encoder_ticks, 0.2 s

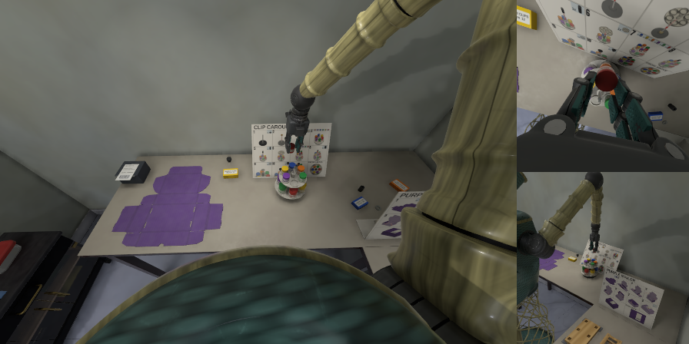R joints 144 19 7 112 -33 -36 28, 685 -286 259, 0 1 -100, -10 -99 -1, 33. Torso joints 716. Base. Camera 126 -16 781, 64 -12 -76, -19 -98 0
3681,2262,2126,3325,1672,1634,2366,33,716,0,0,2048

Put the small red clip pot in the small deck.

3680,2259,2127,3324,1672,1634,2368,29,716,0,0,2003
